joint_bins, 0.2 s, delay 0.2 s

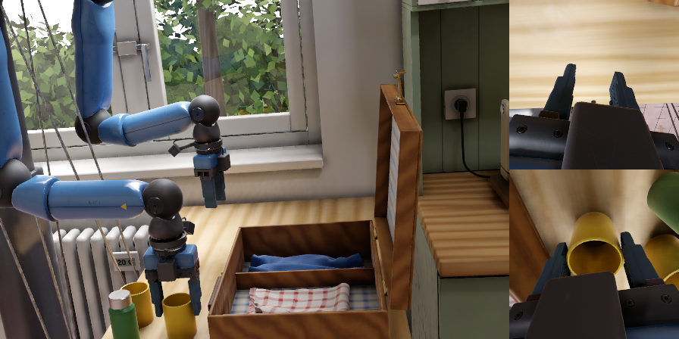R joints -6 -7 97 0 -90 83, 386 -186 59, 0 0 -100, -98 -21 0, 63. L joints -3 -19 121 0 -102 1, 317 205 139, 1 0 -100, -3 -100 0, 44. Torso joints 841. Base. Camera 943 -1198 659, -33 90 -28, 94 32 -10

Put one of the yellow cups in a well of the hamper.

128 128 128 128 128 128 149 128 128 128 128 128 128 119 128 128 128 128
